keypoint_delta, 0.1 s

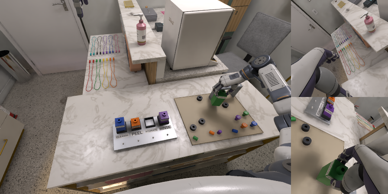R 435 557 480, 1 100 0, -99 1 12, 40, tips 15 19 124, 23 74 125, 6 73 125, -10 40 61, -21 40 55. L -195 128 465, 0 100 0, 20 0 -98, 96, tips 15 12 123, 21 -106 124, 4 -106 125, -13 -107 122, -28 -104 102. Base. Camera 688, 0 77 63, 100 0 0

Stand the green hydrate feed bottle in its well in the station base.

R466466490486501502515501497t501520496i499490498m500490497r500500499l500500498 L500500499 B500500500
